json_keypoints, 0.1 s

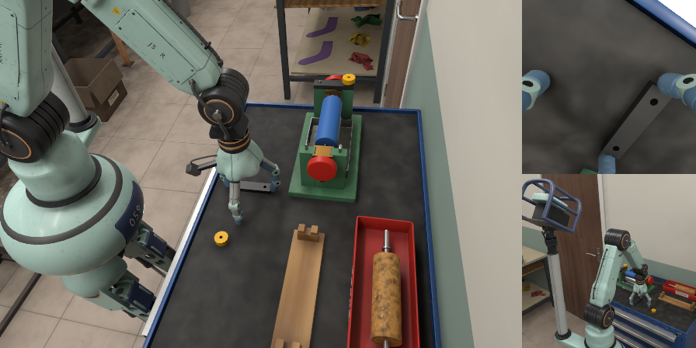R 410 -38 975, 0 0 -100, 17 99 0, 104, tips 0 -65 147, 50 26 146, -51 26 146. Base. Camera 542 -523 1572, -13 67 -74, 99 6 -12
{"arm": {"points": [409.3, -38.0, 1094.6, 399.5, -98.7, 974.5, 420.1, 23.1, 974.7], "thumb": [0.0, -65.5, 146.7], "index": [49.9, 26.4, 146.3], "middle": [-50.8, 26.5, 146.4]}, "base": [0.0, 0.0, 0.000]}

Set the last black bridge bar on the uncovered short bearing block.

{"arm": {"points": [409.3, -38.1, 1094.8, 400.7, -91.3, 974.7, 418.7, 15.7, 975.0], "index": [30.5, 23.7, 145.3], "middle": [-30.6, 24.8, 145.4]}, "base": [0.0, -0.1, 0.000]}
